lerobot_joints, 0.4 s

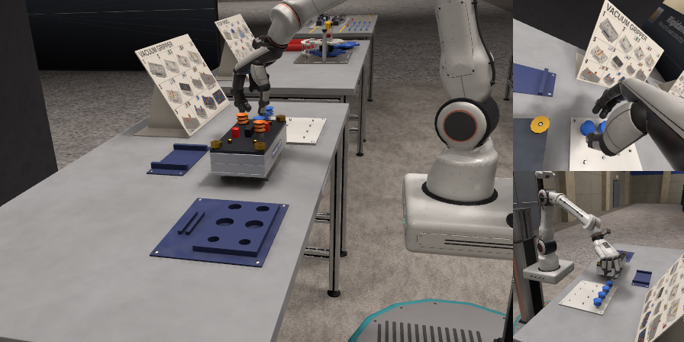R joints 21 6 107 -20 36 7, 619 -220 90, -2 0 -100, 86 -51 -2, 46, tips 21 33 177, 34 100 178, 9 100 178, -14 57 94, -31 56 84. Torso joints 374. Base. Camera 252 1203 468, 23 -90 -37, -97 -23 -4
{"j1.pos": 21.4, "j2.pos": 6.3, "j3.pos": 107.5, "j4.pos": -20.0, "j5.pos": 35.8, "j6.pos": 7.3, "grip.pos": 34, "thumb_x.pos": 21.3, "thumb_y.pos": 33.0, "thumb_z.pos": 176.7, "index_x.pos": 33.6, "index_y.pos": 100.2, "index_z.pos": 177.9, "middle_x.pos": 8.6, "middle_y.pos": 100.1, "middle_z.pos": 177.5, "ring_x.pos": -13.8, "ring_y.pos": 57.1, "ring_z.pos": 93.8, "little_x.pos": -30.7, "little_y.pos": 55.6, "little_z.pos": 84.2, "t1.pos": 373.9, "forward.pos": 0.0, "left.pos": 0.0, "turn_left.pos": 0.0}

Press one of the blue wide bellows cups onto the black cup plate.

{"j1.pos": 21.8, "j2.pos": 7.3, "j3.pos": 109.7, "j4.pos": -19.7, "j5.pos": 31.3, "j6.pos": 9.4, "grip.pos": 34, "thumb_x.pos": 21.6, "thumb_y.pos": 33.1, "thumb_z.pos": 175.9, "index_x.pos": 33.6, "index_y.pos": 100.2, "index_z.pos": 177.9, "middle_x.pos": 8.6, "middle_y.pos": 100.1, "middle_z.pos": 177.5, "ring_x.pos": -13.9, "ring_y.pos": 57.1, "ring_z.pos": 93.8, "little_x.pos": -30.2, "little_y.pos": 56.0, "little_z.pos": 84.0, "t1.pos": 373.9, "forward.pos": 0.0, "left.pos": -0.1, "turn_left.pos": 0.0}
